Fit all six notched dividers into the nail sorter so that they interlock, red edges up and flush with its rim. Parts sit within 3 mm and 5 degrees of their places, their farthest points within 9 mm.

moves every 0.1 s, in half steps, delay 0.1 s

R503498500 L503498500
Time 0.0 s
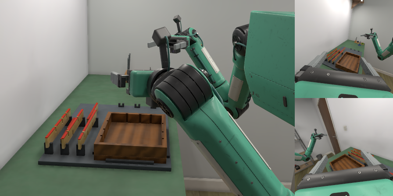C517 R515554574443507418419505558110e604622607 L497551431467511594594505533110e578611376

B500495496
B501484486
B502469473
B502455462
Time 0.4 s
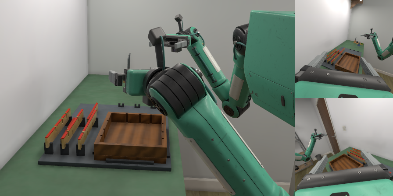C517 R517553579440508420420505560110e605622610 L494551436469511595595505530110e575611379

B502446454
B502443451
B502445452
B502453459
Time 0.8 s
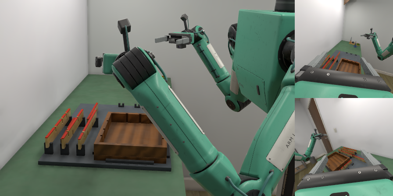C517 R524554618430507429429506570110e615622632 L482551480482512598598505517110e556611408

B502464469
B501479481
hold
hold
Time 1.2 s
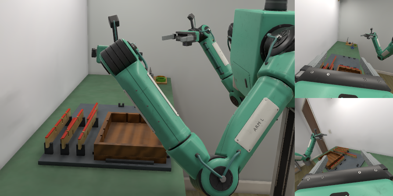C517 R530554639425507435435506576110e624621648 L478550504490512599599505509110e544611430

hold
hold
hold
hold
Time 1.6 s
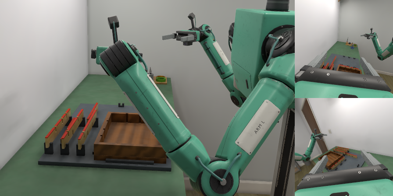C517 R530554637425507435435505576110e624622648 L478551502490511599599505509110e544611430

hold
hold
hold
hold
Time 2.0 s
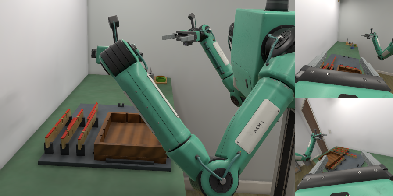C517 R530554637425507435435505576110e624622648 L478551502490511599599505509110e544611430

L495506503497500500460
L485518506493500499460
L468534513484502497460
L453550518477504496460
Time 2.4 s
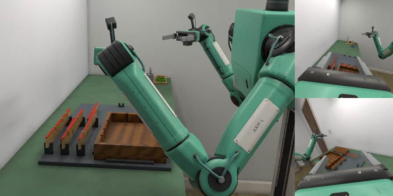C517 R530554637425507435435505576110e624622648 L475553504490515598599505509069e543611430

L439562522473504495466
L434570525470504495500
L432572524469504497500
L432572524469502497500e454464527
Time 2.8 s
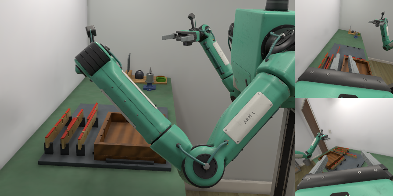C517 R530554637425507435435505576110e624622648 L462567509495535593600503504027e535604431

L432572524467502499500e452462532
L431572526467504499500e449458536
L431570523467504499500e449454538
L432570521467504499500
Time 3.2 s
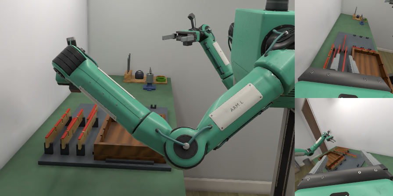C517 R530554637425507435435505576110e624622648 L447583515499556583600502500027e525596437

L435568521470504498500
L439568519472502500500
L445564516473502501500
L454558514477502502500
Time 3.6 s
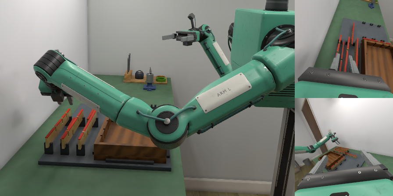C517 R530554637425507435435505576110e624622648 L433598519502572569600500497027e516586446

L469544508484502500500
L485530503492500501500
L494512500
hold
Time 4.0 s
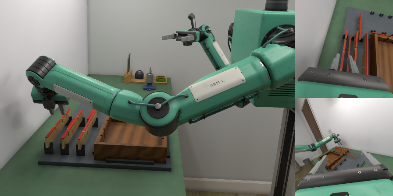C517 R530554638425507435435506576110e624622648 L427607521503579561600500496027e511580454

hold
hold
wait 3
L505496497
hold
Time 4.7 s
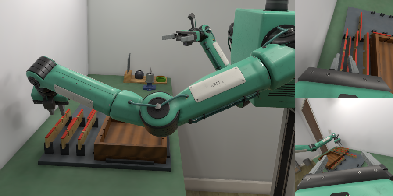C517 R530554637425507435435505576110e624622648 L427607521502579561600500496027e511580454

hold
hold
L502508501
L502520504500502500500
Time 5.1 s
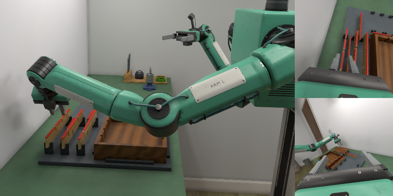C517 R530554637425507435435505576110e624622648 L427607521502579561600500496027e511581454

L503534505501502498500
L504540508
L502536507
L502524504
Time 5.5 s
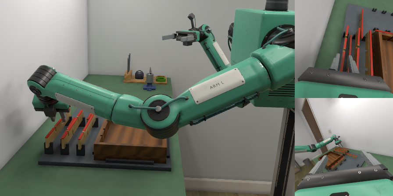C517 R530554637425507435435505576110e624622648 L428615523504578562600499495027e512582456

L503512500
L503504500
hold
hold
L503496497500500500473
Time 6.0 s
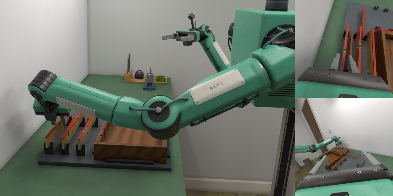C517 R530554637425507435435505576110e624622648 L428618524504578562600499495027e512584457

hold
hold
L503498500
hold
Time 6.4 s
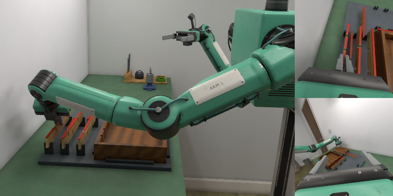C517 R530554637425507435435505576110e624622648 L428617524504579562600499495006e512583457

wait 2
L503484497
L504468498
L507446498500494500500e498494496
L510436498500486500500
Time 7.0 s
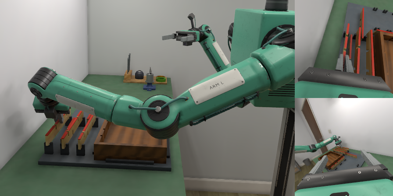C517 R530554637425507435435506576110e624622648 L428614524504579562600499495006e512583456

L514448499500476500500
L517470499500468500500
L518488500500464500500
L518494500502462501500
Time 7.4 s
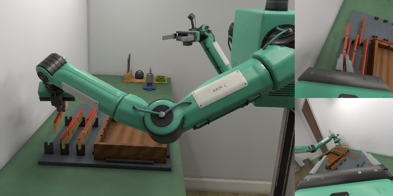C517 R530554637425507434435505576110e624621648 L430604524491579561599499515006e516587449

L520498498502462501500
L521498497500462500500
L521498497500462500500e523532491
L520498498503462500500
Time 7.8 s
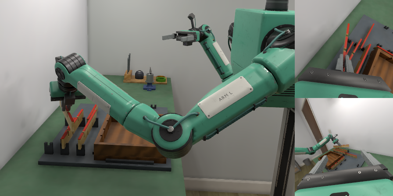C517 R530554637425507434435505576110e624621648 L434604524476579557592500539006e520592445

L520498498503464500500
L521498497500462500500
L521498497498462499500
L519498496500462500500
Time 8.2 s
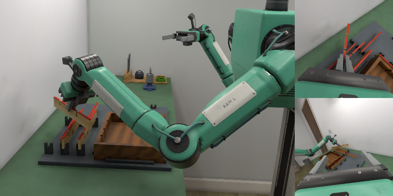C517 R530554637425507434435505576110e624621648 L438604524462579548578499563006e525598444

L519498496500462500500
L522500495500462500500
L522498495500462500500e511522517
L522498495500462500500e510518519
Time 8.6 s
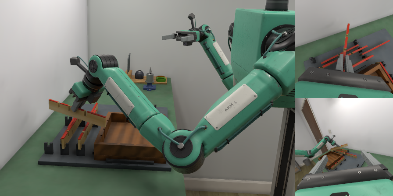C517 R530554637425507434435505576110e624622648 L442604523449579534554499584006e528604445

L522498495500462500500e499500504
L524498494500462500500e488482487
L525498492500462500500e481472482
L524498494500462500500e478466486
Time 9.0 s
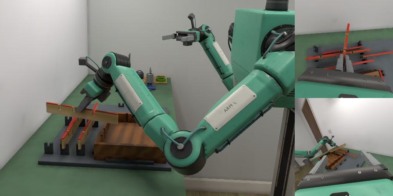C517 R530554638425507435435506576110e624622648 L446604522442579520532499595006e528603445

L524496494500462500500e475462489
L525498495500462500500e474462494
L526498494500462500500e473460498
L526498494500462500500e472460502
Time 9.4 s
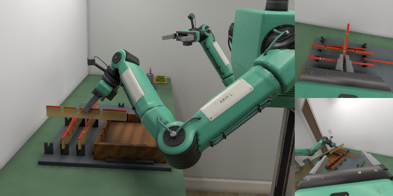C517 R530554637425507435435505576110e624622648 L451604521439579503504500600006e523596443

L526496494500462500500e471458507
L527498496501462498500e471458512
L528498495501462498500e471458515
L528498495500462500500e473458516
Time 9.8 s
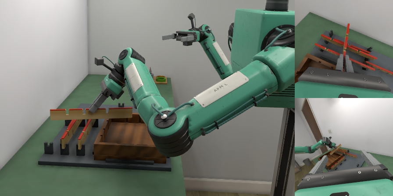C517 R530554637425507435435505576110e624622648 L456604520440579485476500597006e517587444

L526496494500462500500e475458521
L528496495500460500500e476458522
L529498493500460500500e476456522
L529498496502462501500e470432517
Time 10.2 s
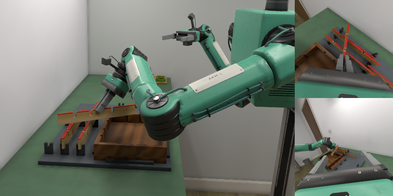C517 R530554637425507435435505576110e624621648 L462604519447579469450500587006e512578447

L529498496503462500500e466408516
L529498496501462498500e470406517
L529498496501462498500e477418525
L529496496500462500500e482428527
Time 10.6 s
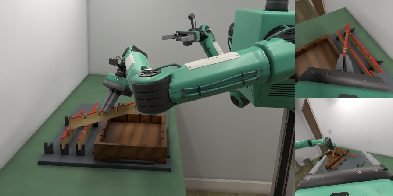C517 R530554637425507435435505576110e624622648 L468604519457579456428500569006e505561451

L531496497500460500500e487438528
L531498497502460501500e491452526
L531498497502462501500e494464526
L531498497501464498500e495468525
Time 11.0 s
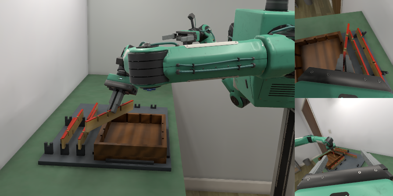C517 R530554638425507435435505576110e624622648 L474604518471579445411500546006e502548457

L530500499501466498500e496470520
L527504499500466500500e497480519
L526506501500468500500e499492517
Re502492491 L524508499500472500500e500490513
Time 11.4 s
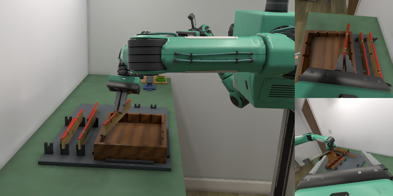C517 R530554637425507434435505576110e624622649 L480605518487579440402500522006e501542461

Re500498497 L520514498502480501500e499490510
L513516498502488501500e499492507
L506508500501494498500
hold
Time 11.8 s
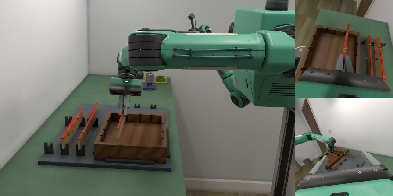C517 R530554637425507435435506576110e624621648 L483607518496579438400500506006e501540463

L503500497500500500500
hold
hold
L503500500e499494504
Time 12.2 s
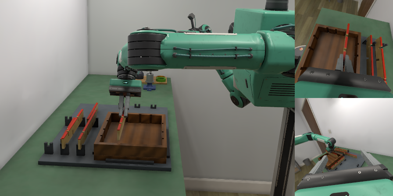C517 R530554637425507435435505576110e624621648 L483608518497579438400500505006e501540463

L506504500e500490506
L506508500e499490510
L503508500e499488510
L504506498e500484513
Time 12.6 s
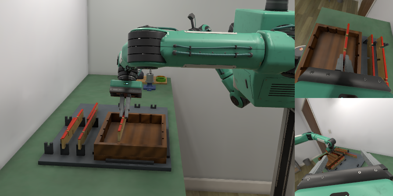C517 R530554638425507435435506576110e624622648 L484609519497579438400500505006e501539464

L504504498e500484506
Le500486506
L498502499e500482516
L498502499e500484516
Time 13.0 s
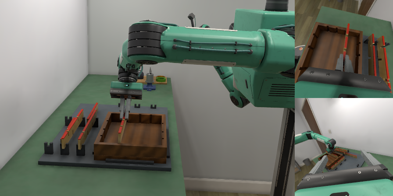C517 R530554637425507435435505576110e624622648 L484610519497579438400500505006e501535465

L498502499e501484511
L501500498e501484511
L504500495e501486508
Le501486508
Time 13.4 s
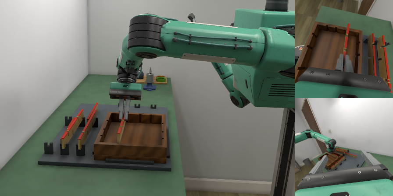C517 R530554638425507435435506576110e624622648 L484611519497579438400500505006e501531468

L504500498e501484514
hold
hold
L501498498
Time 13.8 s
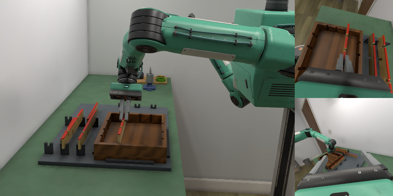C517 R530554637425507435435505576110e624622648 L484612519497579438400500505006e502528469

hold
L501500498
L501508498501500498500
L501516498
L501524498
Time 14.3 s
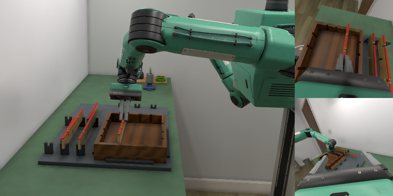C517 R530554637425507435435505576110e624622648 L484612519497579439400501505006e502529469

L501526498
L501524498500500500500
L501520498
L503514497
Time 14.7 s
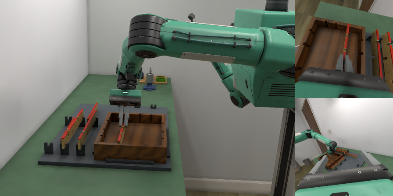C517 R530554637425507435435505576110e624622648 L484618519498579439400501505006e501533470

L503508497
L501504498
hold
hold
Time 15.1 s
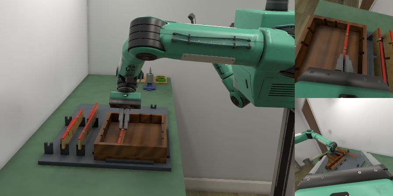C517 R531554637425507435435505576110e624622648 L484620519498579438400501505006e501534471

hold
L503502497500500500511
hold
L503496497
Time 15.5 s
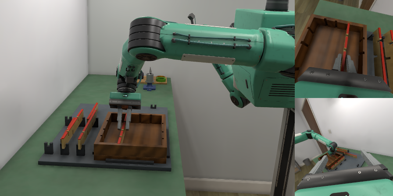C517 R530554638425507435435506576110e624622648 L484620519498579438400501505017e501534471

L503492497500500503500
L503482500
L503472503500502500500
L502454510500508500500
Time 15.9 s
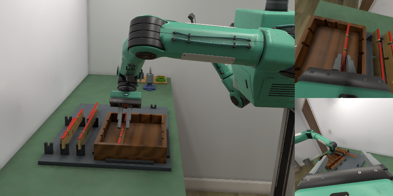C517 R530554637425507435435505576110e624622648 L484618519497579438400500505017e501533470

L503446518500516500500e506450518
L505456525499524502500e509440536
L507476529497530500500e507460538
L505490531497536500500e505480531
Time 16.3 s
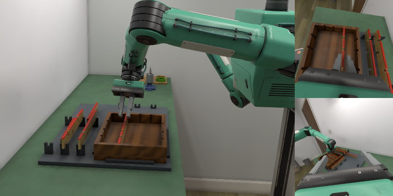C517 R530554637425507435435505576110e624622648 L484609523488578439402500519017e503523474

L505496531497538500500e505486528
L505498531499536502500
L507498532499536502500
L505498531499538502500
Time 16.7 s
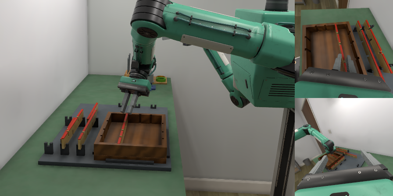C517 R530554637425507434435505576110e624622648 L485608530472577443410500544017e504519480

L507498532499538502500
L507498532499536502500e501504514
L506498534499536502500e499508510
L506498534499538502500
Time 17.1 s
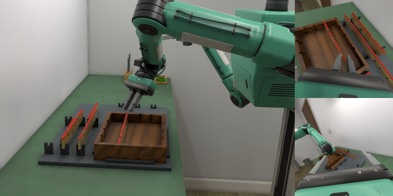C517 R530554638425507435435505576110e624622648 L486608537457576452426500567017e504518483

L506498534497538503500
L507498535497536503500
L507498535499536502500
L509498536500538503500
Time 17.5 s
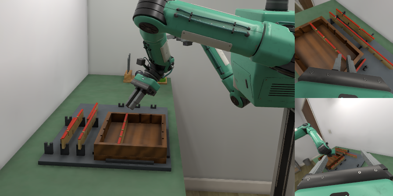C517 R530554638425507435435505576110e624622648 L487608545444575464447501585017e505517486

L508498533500538503500
L508498533500536503500
L509498536500536503500
L509500536500536503500e505490510
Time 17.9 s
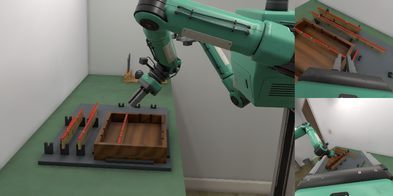C517 R530554637425507435435505576110e624622648 L489608554434574483475500597017e506515488

L510504535499536502500e504492508
L510508532499534502500e502498507
L508514528500530503500e499504504
L507518519502522501500e499510507
